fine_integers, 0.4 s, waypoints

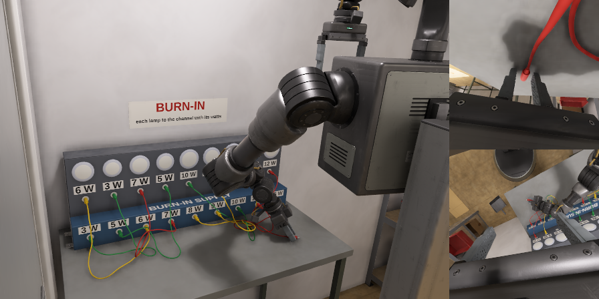R 313 49 634, 0 0 -100, 0 100 0, 110. L 420 71 16, -20 -54 -82, 94 -34 0, 28. Base. Camera -603 600 712, 92 -23 -32, -23 -97 5
31274,4866,63432,-14,31413,2,11000,42049,7053,1592,22155,15513,-7026,2761,0,0,0

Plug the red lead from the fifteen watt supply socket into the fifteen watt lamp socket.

31319,4871,63422,-13,31415,9,11000,42062,7036,1610,22152,15520,-7024,0,-31,0,4
